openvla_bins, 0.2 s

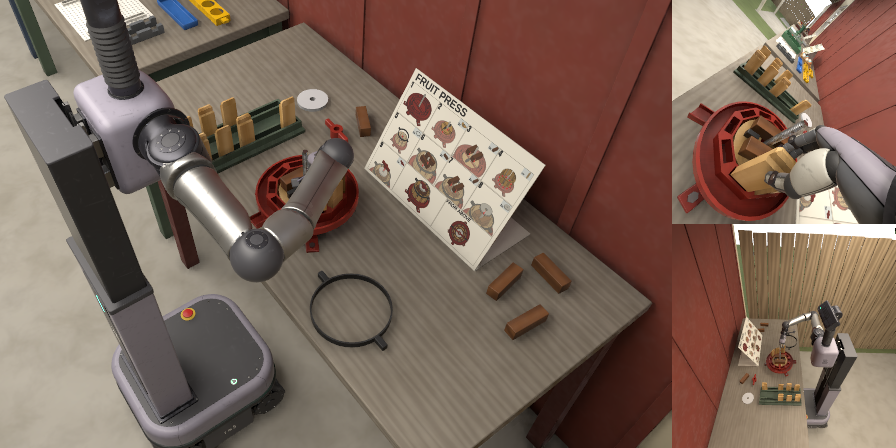R -42 -90 1474, -1 64 77, -30 -74 61, 11, tips 13 27 105, 21 51 106, 5 51 105, -8 36 47. Base. Camera 1245, 0 -64 -77

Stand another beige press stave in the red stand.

128 129 131 128 128 129 0 128 128 128 128 128 128 128 128 128 128 128 128 128 128 128
